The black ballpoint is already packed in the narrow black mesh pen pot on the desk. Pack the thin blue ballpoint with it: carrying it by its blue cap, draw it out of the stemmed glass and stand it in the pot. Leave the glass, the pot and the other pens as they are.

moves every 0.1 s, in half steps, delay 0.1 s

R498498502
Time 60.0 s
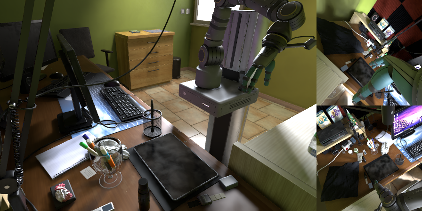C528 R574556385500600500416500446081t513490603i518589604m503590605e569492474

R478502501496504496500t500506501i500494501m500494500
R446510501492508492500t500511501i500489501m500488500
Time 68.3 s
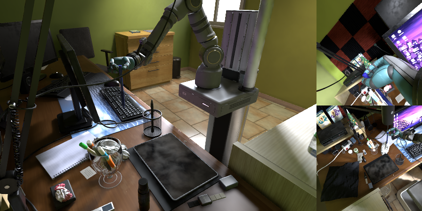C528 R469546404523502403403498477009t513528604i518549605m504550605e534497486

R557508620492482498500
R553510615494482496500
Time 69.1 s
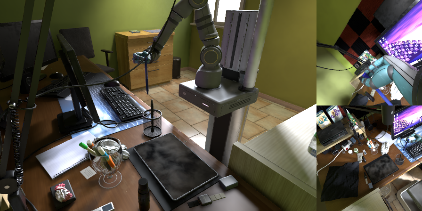C528 R487549439539495408408498461009t513528604i518549605m504550605e542494493

hold
R500500500500498500500
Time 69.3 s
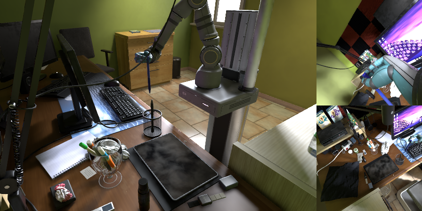C528 R488549442540494409408498460009t513528604i518549605m504550605e542494494

hold
R498500500
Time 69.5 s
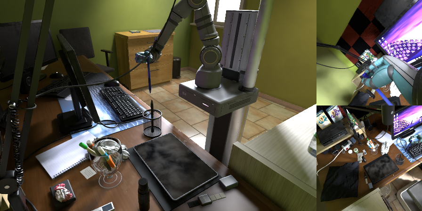C528 R488549443541494409409498459009t513528604i518549605m504550605e542494494

R498518498
R498542494
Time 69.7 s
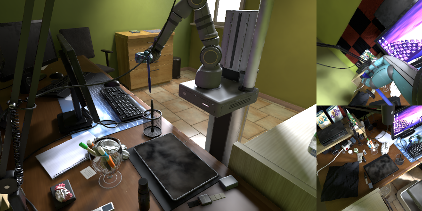C528 R488549442541494409409498459009t513528604i518549605m504550605e542494494

R498568492498498498500
R496588494e418546527
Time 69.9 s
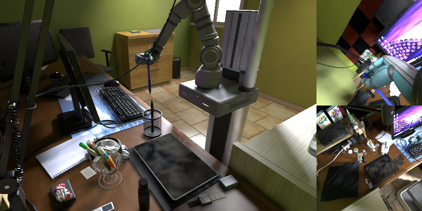C528 R488552442541494409409498459009t513528604i518549605m504550605e539495495

R496600496496498498500
R498606498
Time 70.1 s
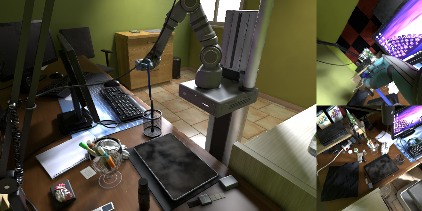C528 R488559441542493409409498458009t513528604i518549605m504550605e533499496

R500604496498500500500
R502602494
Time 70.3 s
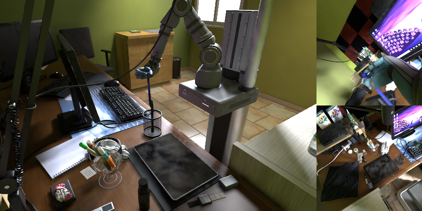C528 R488568441542492410409498458009t513528604i518549605m504550605e524504499

R502594494
R502584494
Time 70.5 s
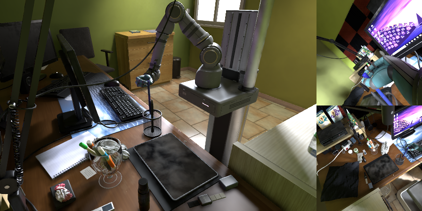C528 R488577441542491410409497458009t513528604i518549605m504550605e518511501

R500566494
R500552496
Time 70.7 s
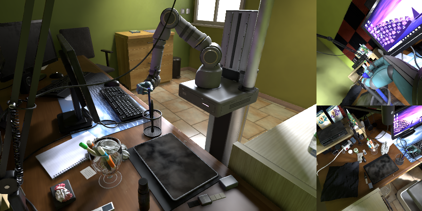C528 R488584440542491410409497458009t513528604i518549605m504550605e512517502

R500538496
R500526498
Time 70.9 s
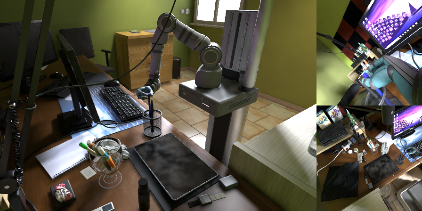C528 R488589440542491410409497458009t513528604i518549605m504550605e510521502

R500514498
R500506500
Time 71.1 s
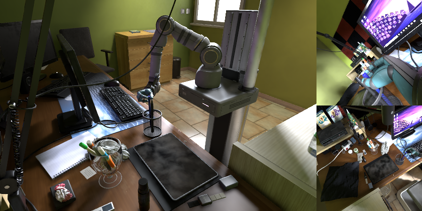C528 R488592440542491410409497458009t513528604i518549605m504550605e508524502

hold
hold
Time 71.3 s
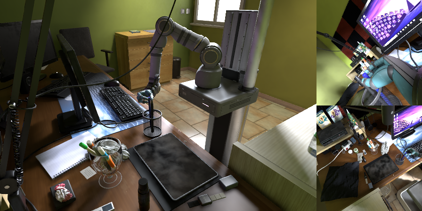C528 R488593440542492410409497458009t513528604i518549605m504550605e508525502

R498500500t500503499
R498502500t500501500i500499500m500499500
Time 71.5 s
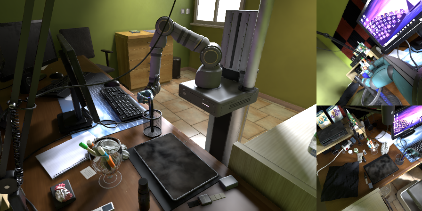C528 R488593440542492410409498458009t513528604i518549605m504550605e508525502

Rt500499500i500501500m500501500
R500504500
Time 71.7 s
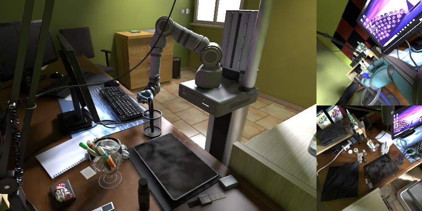C528 R488593440542492410409498458010t512527604i518549605m504550605e508525502

Rt500499500i500502500m500502500
R500504500t500498500i500503500m500503500
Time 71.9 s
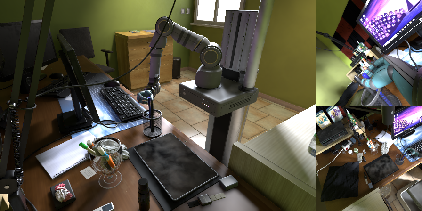C528 R488594440542492410409498458012t512526604i518550605m503551605e508525502

Rt500496500i500504500m500504500
R498502502t500490500i500510500m500510500
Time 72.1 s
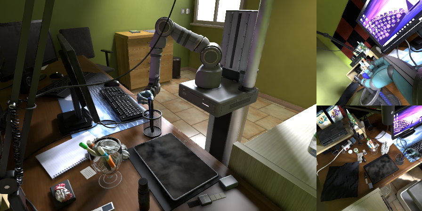C528 R488594440542492410409498458014t512525604i518552605m503553605e507525502

R493498514t500485500i500515500m500515500
R486492527t500482500i500519500m500518500
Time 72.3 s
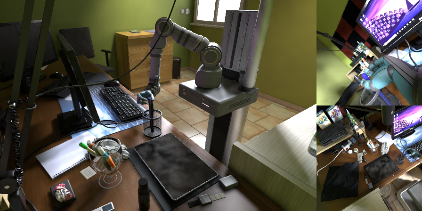C528 R488594440542492410409498458024t512520604i518557605m503558605e507526502

R477478547t500484500i500516500m500516500
R472462560
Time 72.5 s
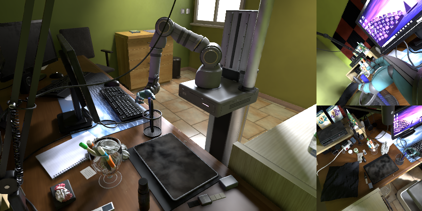C528 R487593442542492410409498458047t512510604i518569605m503569605e508525503

R470442564
R472432558
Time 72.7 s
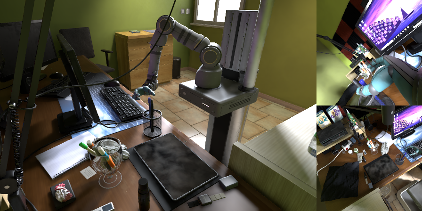C528 R485590448542492410409498458059t512503604i518575605m503575605e509523505

R482446537
R491472519
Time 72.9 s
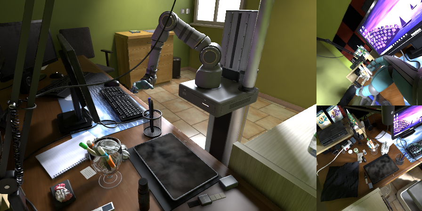C528 R482584453542492410409498458061t512502604i518576605m503576605e512519506

hold
hold
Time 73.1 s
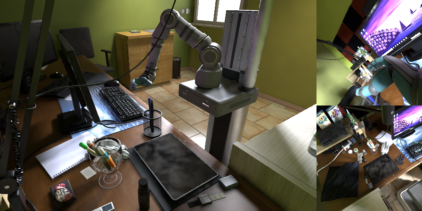C528 R482582454542492410409498458061t512502604i518576605m503576605e514517506

hold
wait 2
R498500498
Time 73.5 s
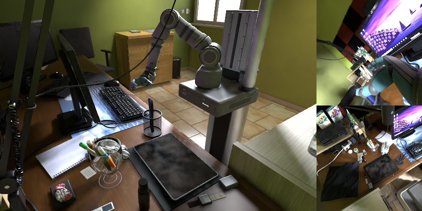C528 R482582454542492410409498458061t512502604i518576605m503576605e514517506

hold
hold
hold
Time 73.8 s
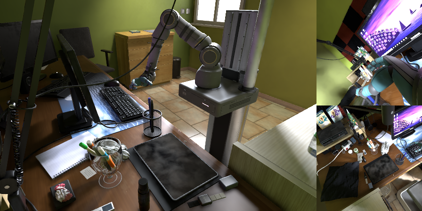C528 R482582454542492410409498458061t512502604i518576605m503576605e514517506

hold
hold
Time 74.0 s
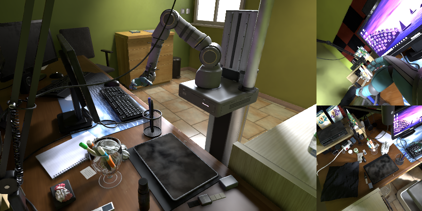C528 R482582454542492410409498458061t512502604i518576605m503576605e514517506

hold
hold
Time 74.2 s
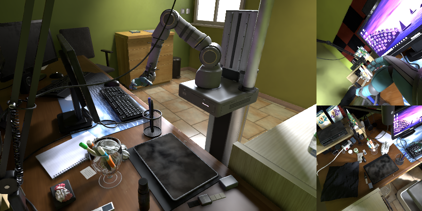C528 R482582454542492410409498458061t512502604i518576605m503576605e514517506

hold
hold
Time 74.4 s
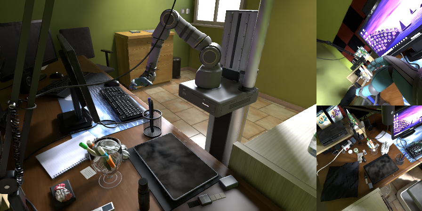C528 R482582454542492410409498458061t512502604i518576605m503576605e514517506

hold
hold
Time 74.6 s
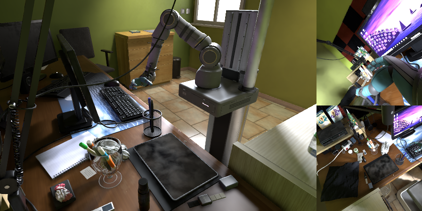C528 R482582454542492410409498458061t512502604i518576605m503576605e514517506

done
